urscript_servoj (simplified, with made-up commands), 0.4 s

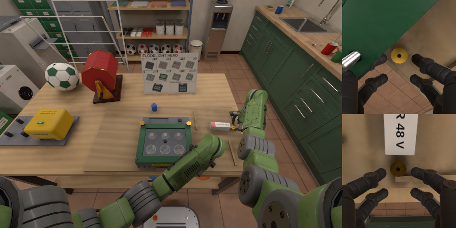R joints 24 36 16 41 142 114 119, 594 -422 46, 0 0 -100, 100 0 0, 36, tips 18 -26 146, 18 26 147, -18 26 147, -18 -26 147. L joints -54 -5 51 56 135 127 -36, 341 -158 45, 0 0 -100, 71 -71 0, 36, tips 19 26 146, 18 -26 147, -18 -26 147, -18 26 147. Torso joints 805. Base. Head 0 52. Camera 109 -3 785, 62 0 -79, 0 -100 0
right: servoj([0.4104, 0.6207, 0.2848, 0.7188, 2.4865, 1.9890, 2.0796])
right: rq_move(183)
right: set_thumb([0.018, -0.026, 0.146])
right: set_index([0.018, 0.026, 0.147])
right: set_middle([-0.018, 0.026, 0.147])
right: set_ring([-0.018, -0.026, 0.147])
left: servoj([-0.9385, -0.0877, 0.8888, 0.9706, 2.3619, 2.2085, -0.6308])
left: rq_move(182)
left: set_thumb([0.019, 0.026, 0.146])
left: set_index([0.018, -0.026, 0.147])
left: set_middle([-0.018, -0.026, 0.147])
left: set_ring([-0.018, 0.026, 0.147])
set_torso([0.805])
set_base([0.000, 0.000, 0.0000])
set_head([0.0016, 0.9013])

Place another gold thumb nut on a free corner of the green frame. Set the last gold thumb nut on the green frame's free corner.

right: servoj([0.4091, 0.6281, 0.2423, 0.7118, 2.5224, 1.9143, 2.1182])
right: rq_move(182)
left: servoj([-0.9394, -0.0778, 0.8402, 0.9737, 2.3994, 2.1471, -0.5924])
left: set_index([0.018, -0.026, 0.146])
set_base([0.000, 0.000, -0.0002])
